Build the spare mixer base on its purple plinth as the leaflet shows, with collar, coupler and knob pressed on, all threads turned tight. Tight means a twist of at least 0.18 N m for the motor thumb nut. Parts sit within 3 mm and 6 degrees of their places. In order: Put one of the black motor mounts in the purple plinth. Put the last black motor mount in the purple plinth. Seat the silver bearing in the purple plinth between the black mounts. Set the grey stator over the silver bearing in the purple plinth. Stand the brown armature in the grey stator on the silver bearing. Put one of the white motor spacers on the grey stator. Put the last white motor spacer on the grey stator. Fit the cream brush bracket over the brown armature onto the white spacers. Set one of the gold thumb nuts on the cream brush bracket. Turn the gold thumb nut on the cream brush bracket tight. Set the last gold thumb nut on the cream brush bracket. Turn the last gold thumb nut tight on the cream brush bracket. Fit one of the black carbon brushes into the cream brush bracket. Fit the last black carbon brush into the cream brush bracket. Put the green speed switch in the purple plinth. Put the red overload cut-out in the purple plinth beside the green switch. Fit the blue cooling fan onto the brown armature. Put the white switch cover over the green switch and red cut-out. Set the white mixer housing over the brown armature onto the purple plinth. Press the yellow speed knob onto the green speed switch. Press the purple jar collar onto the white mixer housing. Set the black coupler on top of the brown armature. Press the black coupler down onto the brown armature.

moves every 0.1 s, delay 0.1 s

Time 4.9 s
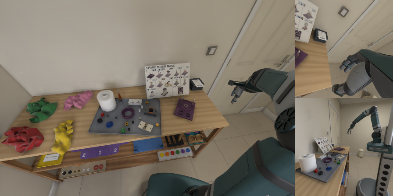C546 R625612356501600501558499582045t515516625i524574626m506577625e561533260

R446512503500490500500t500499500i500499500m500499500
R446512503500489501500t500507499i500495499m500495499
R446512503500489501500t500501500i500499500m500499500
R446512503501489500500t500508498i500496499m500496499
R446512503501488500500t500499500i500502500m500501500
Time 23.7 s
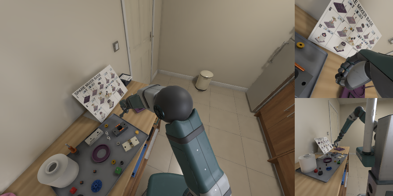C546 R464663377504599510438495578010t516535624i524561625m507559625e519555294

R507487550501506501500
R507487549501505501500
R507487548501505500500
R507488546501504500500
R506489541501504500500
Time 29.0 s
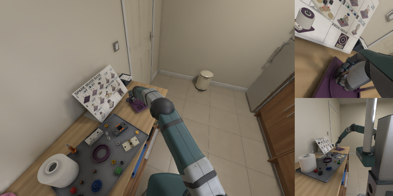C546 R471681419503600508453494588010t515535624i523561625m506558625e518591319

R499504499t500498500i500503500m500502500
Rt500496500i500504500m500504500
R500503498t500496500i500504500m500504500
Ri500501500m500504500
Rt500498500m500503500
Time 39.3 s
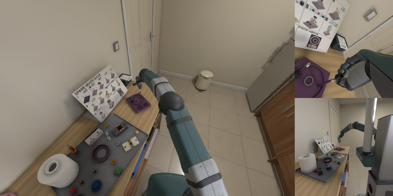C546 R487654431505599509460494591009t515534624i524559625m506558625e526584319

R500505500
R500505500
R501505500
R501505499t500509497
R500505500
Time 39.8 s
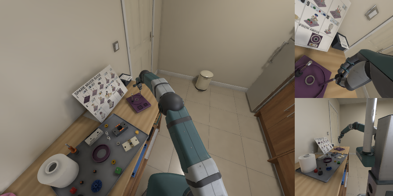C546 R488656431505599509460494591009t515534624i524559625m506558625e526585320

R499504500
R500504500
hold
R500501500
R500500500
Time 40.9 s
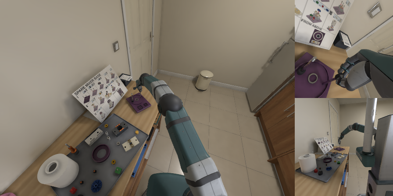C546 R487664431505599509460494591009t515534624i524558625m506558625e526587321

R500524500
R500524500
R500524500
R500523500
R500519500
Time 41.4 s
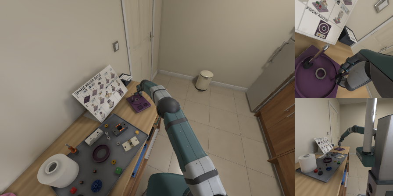C546 R487675431505599509460494591009t515534624i524558625m506557625e525594323

R500515500
R500508500
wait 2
Rt501505499i500498499m500498499
Rt500499500i500499500m500499500
Rt500498500i500502500m500502500
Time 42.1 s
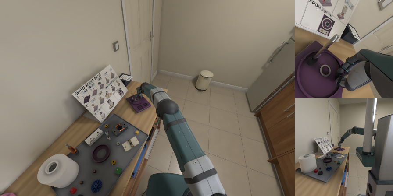C546 R487682431505599509460494591009t515533624i524558625m506557625e525598324

Rt500496500i500504500m500504500
Rt500495500i500507500m500508500
Rt500496500m500507500
Rt500499500
Rm500501500
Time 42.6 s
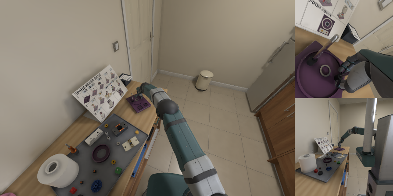C546 R487682431505599509460494591022t514528624i524565625m506565625e525598323

hold
Rt501500500
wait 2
R500486500t500494500i500506500m500506500
R500470500
R501456499
R500450497
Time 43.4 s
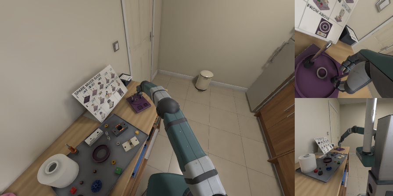C546 R487676431505599509460494591032t515524624i524570625m506570625e525594322

R497451489499499500500
R493459477499498500500
R489476463499497500500
R487495453499497501500
R485507450499497501500
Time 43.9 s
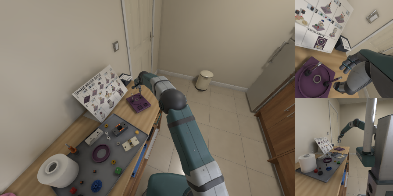C546 R485654422505600508457494590035t515522624i524572625m506572625e526574314

R484510450499496501500
R484511449498496501500
R484512449498496501500
R484512449498495501500
R484511449499495501500
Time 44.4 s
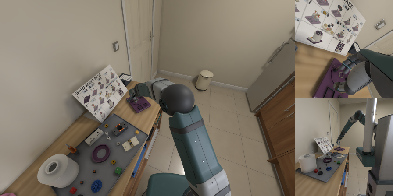C546 R477658397502600508452494588035t515522624i524572625m506572625e524558301

R484511449499495501500
R484511449498494500500
R483511449498494500500
R483511449499494501500
R483511449499493501500
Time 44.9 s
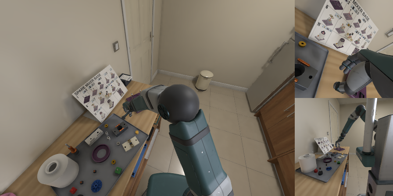C546 R468665367500600506442495582035t515522624i524572625m506572625e521551290

R483512448498493500500
R483512448498492500500
R483511449499492501500
R485511453499493501500
R487512459498493500500
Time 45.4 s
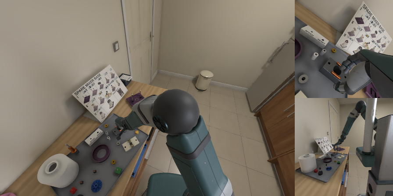C546 R459671339498600504432495573035t515522624i524572625m506572625e517547281

R490513470499495500500
R493512481499497501500
R496507491
R498502497
hold
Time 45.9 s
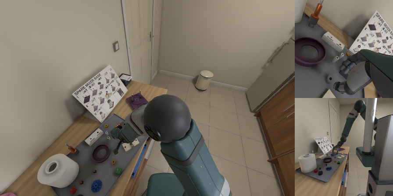C546 R455677326497600503426496567035t515522624i524572625m506572625e512548279

hold
R498508498500499500500
R497516497
R497519498500499499500
R498518498
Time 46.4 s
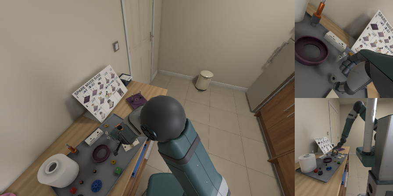C546 R454680325497600502426496567035t515522624i524572625m506572625e510551280

R499515498500499500500
R499512499
hold
R500501500
hold
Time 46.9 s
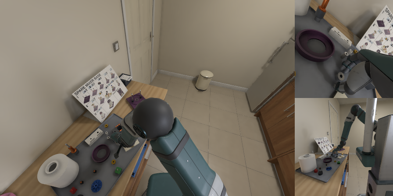C546 R454688324498600502425497566035t515522624i524572625m506572625e506555283

hold
Rt500505500i500495500m500495500
hold
Ri500495500m500495500
Rt500504500i500495500m500495500
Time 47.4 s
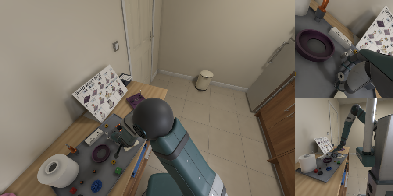C546 R453688324498600502425497566026t515526624i524567625m506567625e506555284

Ri500495500m500495500
Rt500504500i500495500m500495500
Rt500504500i500495500m500495500
Rt500504500i500495500m500495500
Rt500501500i500499500m500499500
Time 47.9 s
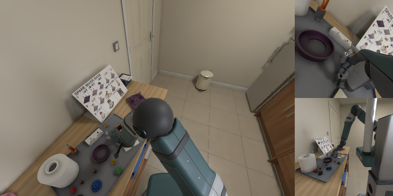C546 R453688324498600502425497566016t515530625i524561626m506561626e506555284

Rt501509498i499496499m500497498
Rt502517494i498493497m500493496
Rt502521492i498490496m500491495
hold
Rt502520493i498488496m499490496
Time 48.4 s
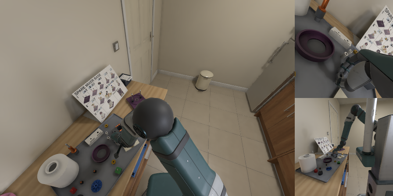C546 R454688324498600502425497566013t516532624i524561625m507559625e506555284

hold
hold
hold
R501487501
R501473504500501500500
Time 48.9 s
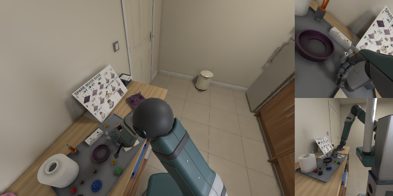C546 R454687324498600502425497566013t516532624i524560625m506558625e506555283

R504464514500503500500
R507463526500506500500
R510471538500508500500
R512480546500509500500
R513487549500509500500
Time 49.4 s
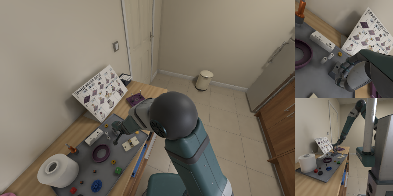C546 R457670337497600502431496573012t516532624i524560625m506558625e515547280

R513489551501509500500
R514489551501509501500
R514490551501508501500
R514490551501508500500
R514489551500507500500
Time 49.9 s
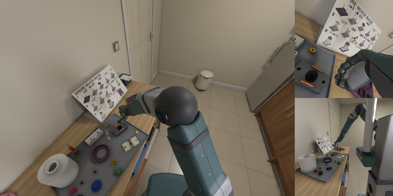C546 R463664364497600503444496583012t516532624i524560625m506558625e519550288

R514489550501507500500
R515490550501507500500
R514490550501506500500
R514489551501506501500t501520494m500492497
R514489551501506501500
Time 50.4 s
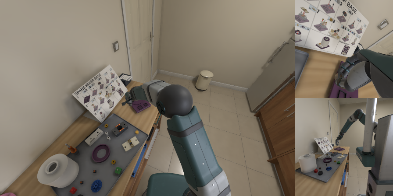C546 R470659391497600504455496589012t516532624i524560625m506558625e522558299

R514490550501506501500
R514491550501505500500
R513496549501505500500
R511512541501504501500
R509529533501503501500
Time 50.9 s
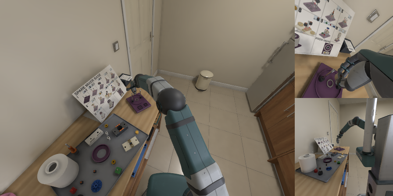C546 R477655418497600504464495593013t515532624i524560626m506559626e523572312

R505539519
R503541507
R501534501501500500500
R500524500
R500513500
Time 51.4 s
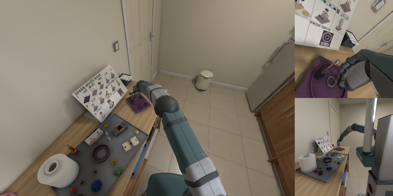C546 R479674425497600505466495594013t515532624i524560626m506559626e522589320

R500505499
hold
hold
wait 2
R501500500
R501503500
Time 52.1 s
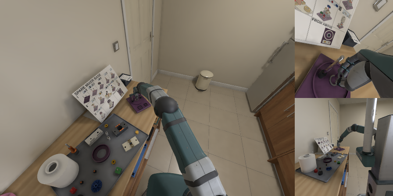C546 R479677425497600505466494594013t515532624i524560626m506559626e522591320

R500505500
R500506500
R500505500
R500505500
R500504500
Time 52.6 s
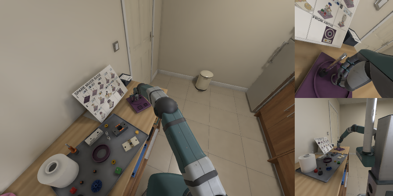C546 R479679425497600505466494594013t515532624i524560626m506559626e522592321

R500504500
R500504500
R501504500
R501503500
hold
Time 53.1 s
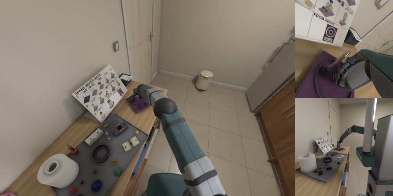C546 R479681425497600505466494594013t515532624i524560626m506559626e522594321

hold
R500504499t502523491i497486495m500489495
R500507499t503527489i497484494m499488494
R500509499t503528488m499488494
R500513499
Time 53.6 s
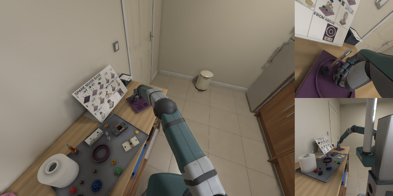C546 R479682425497600506466494594012t515532624i524560625m506559625e522594322

R501515498
R501518498
R501520498i496486494m500487494
R501522498
R501523498
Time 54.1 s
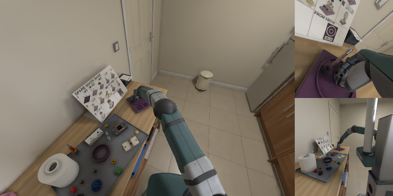C546 R479683426496600507466492594012t515532624i524560625m506558625e521595323

hold
hold
R500517498
R500510499
R499504500
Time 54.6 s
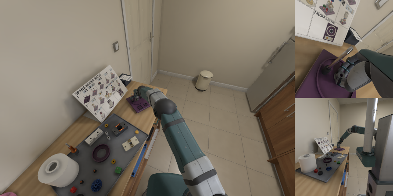C546 R479683426497600507466493594012t515533623i523560625m506559625e522595322

R499499500
R500498500
hold
hold
Rt502514496i499492498m500493497
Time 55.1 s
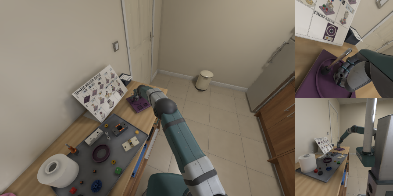C546 R479683425497600505466494594012t514533624i523560625m506558625e522594321

Rt500499500i500499500m500499500
Rt500498500i500502500m500502500
Rt500497500i499504500m500504500
Rt500495500i500507500m500509500
Rt500495500i500505500m500508500
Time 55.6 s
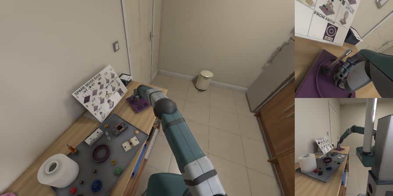C546 R479683425497600505466494594019t514529624i523564626m506562625e522595321

Rt501497500m500505500
Rm500501500
hold
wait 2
R500492500
R500486500
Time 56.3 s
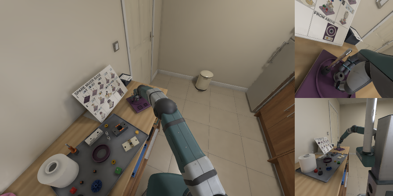C546 R479683425497600505466494594028t515525624i523568625m506568625e522594321

R500489499
R500496500
hold
R500500500
Rt500504501i500495500m500495500
hold
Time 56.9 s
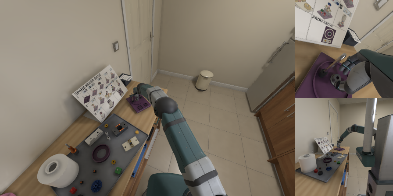C546 R479679425497600505466494594028t515525624i523568625m506568625e522592321

Rt500504500i500495500m500495500
Rt500505500i500494500m500495500
Rt500505500i500495500m500495500
Rt500505500i500494500m500495500
Rt500505500i500494500m500495500
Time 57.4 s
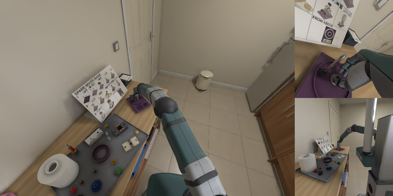C546 R479679425497600505466494594015t515531625i523560626m506561625e522592321

Rt500505500i500494500m500495500
Rt500505500i500494500m500495500
Rt500505500m500495500
Rt500506500
Rt500508497i499495498m500496498
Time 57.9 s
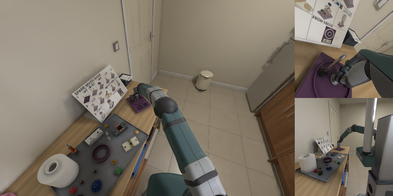C546 R479679425497600505466494594000t516538625i524552626m506553626e522592321

Rt501514495i498493497m499493497
Rt501515494i498493497m499493496
Rt501512495m500495497
Rt500504499i500498499m500499499
R501500499t500501499i500499499m500499500
Rm500499500
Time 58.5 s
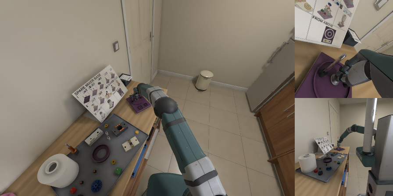C546 R479679425497600505466494594000t515542624i524550625m506550625e522592321

hold
Rt500503499
hold
R500502500
R500504500
R500506500499500500500
R500508499i499498500
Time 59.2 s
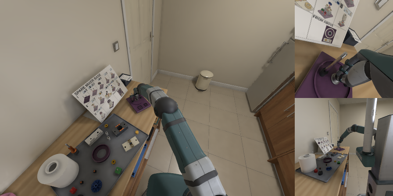C546 R479679425497600505466494594000t515542624i524551625m506550625e522592321

R500511499t501514495i498493498m499495497
R501514499t503526489i496488495m499490494
R502516499t504531484i496486493m499488492
R502518498t504529485i496485493m499488493
R502521499
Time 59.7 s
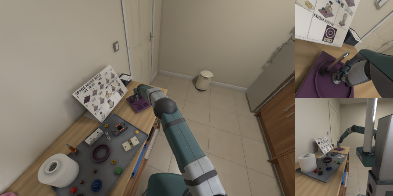C546 R479681425497600505466494594000t515545623i523550625m506548624e522594322

R503525499
R502528498t504525487i498486493m499489493
R502531498t504523488m499490494
R503532499
Rt505527486i498485493m498488493
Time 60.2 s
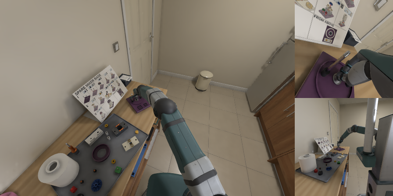C546 R478681426496600507467492594000t514546623i521550625m507548624e521594323

hold
hold
R502532496i495488494
R502533494t503521489i496492496m499491494
R502534494
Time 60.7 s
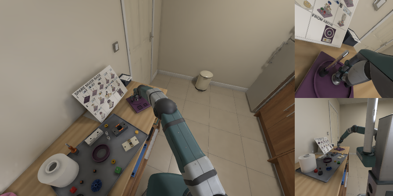C546 R478681427496600508467491594000t515547623i525546624m506547624e521595323

R502535494t504524487i495490495m499489493
Rt504525486
Ri497490495
Rt506524487i498486494m499488494
hold
